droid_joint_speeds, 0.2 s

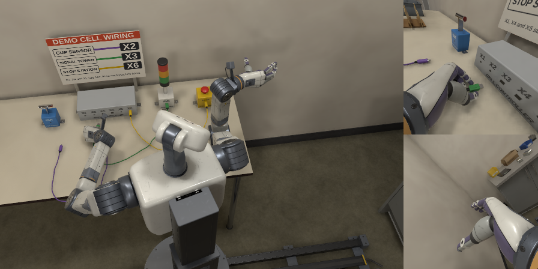R joints 44 11 9 143 -64 -100 77, 377 -483 501, 76 -64 -14, -64 -77 3, 96, tips 15 -12 123, 21 106 124, 4 106 125, -13 107 122, -28 104 102. L joints 30 24 -43 83 -10 -61 122, 690 198 13, 59 -35 -73, -51 -86 0, 9, tips 17 -30 125, 16 -64 126, 7 -44 74, -10 -40 66, -21 -39 60. Torso joints 678. Base. Camera -609 194 1647, 53 -23 -81, -39 -92 1

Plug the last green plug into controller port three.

[0.00, 0.00, 0.01, 0.00, 0.00, 0.00, 0.00, 0.00, 0.000, 0.000, 0.000, 0.000, 0.000, 0.000, 0.000, 0.000, 0.000, 0.000, 0.000, 0.000, 0.000, 0.000, 0.000, 0.00, 0.00, 0.00, 0.03, 0.00, -0.03, -0.01, 0.97, -0.002, -0.017, 0.001, 0.001, 0.015, 0.001, 0.000, 0.000, 0.000, 0.000, 0.000, 0.000, 0.000, 0.000, 0.000, 0.000, 0.000, 0.000, 0.00]
